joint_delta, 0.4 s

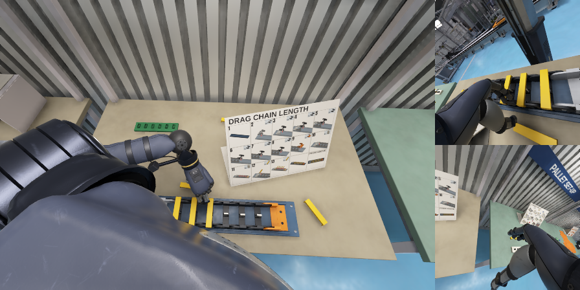R joints 79 98 -69 120 -98 64 -155, 440 -440 422, 0 0 -100, 100 0 0, 96, tips 15 -12 123, 21 106 124, 4 106 125, -13 107 122, -28 104 102. L joints -12 48 -25 117 73 -76 -86, 235 203 77, 0 -1 -100, 42 91 -1, 35, tips 15 -22 124, 24 -72 125, 7 -71 125, -10 -41 64, -21 -39 58. Torso joints 916. Base. Camera 106 36 752, 43 28 -86, 55 -84 0

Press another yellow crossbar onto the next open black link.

R500501500500501500499500t500500500 L653507395421526323259501t500500500i500501500m500499500r500500501l500500501 B500500500
